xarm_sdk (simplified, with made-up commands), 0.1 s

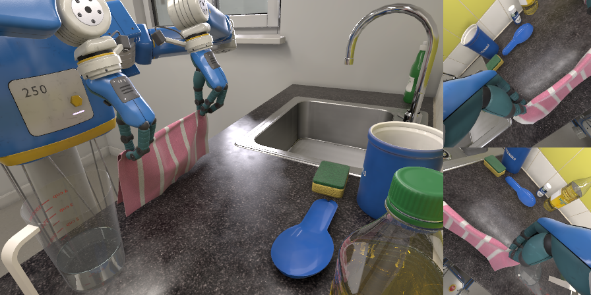R 443 0 161, -36 -5 -93, 92 13 -36, 0, tips 16 43 123, 21 56 125, 4 54 124. L 411 224 161, -36 -5 -93, -92 -13 37, 0, tips 14 -38 125, 21 -50 125, 4 -48 125. Camera 865 -225 384, -59 66 -46, 76 64 -6
right.set_servo_cartesian([443.0, -0.5, 161.4, -158.8, -0.1, 98.1])
right.set_gripper_position(0)
right.move_thumb(15.7, 42.7, 123.0)
right.move_index(21.4, 55.7, 125.1)
right.move_middle(4.1, 53.8, 124.4)
left.set_servo_cartesian([411.3, 224.3, 160.9, 158.5, 0.1, -82.1])
left.set_gripper_position(0)
left.move_thumb(14.1, -37.7, 125.4)
left.move_index(21.1, -49.9, 125.4)
left.move_middle(4.2, -48.3, 124.9)

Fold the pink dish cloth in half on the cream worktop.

right.set_servo_cartesian([486.5, 5.8, 140.2, -156.9, -0.2, 98.1])
right.move_thumb(15.7, 48.7, 120.9)
right.move_index(20.8, 49.8, 123.1)
right.move_middle(4.2, 52.5, 123.9)
left.set_servo_cartesian([454.8, 230.5, 139.5, 156.6, 0.1, -82.1])
left.move_thumb(16.1, -52.8, 120.4)
left.move_index(19.9, -39.9, 121.4)
left.move_middle(4.2, -45.3, 122.8)
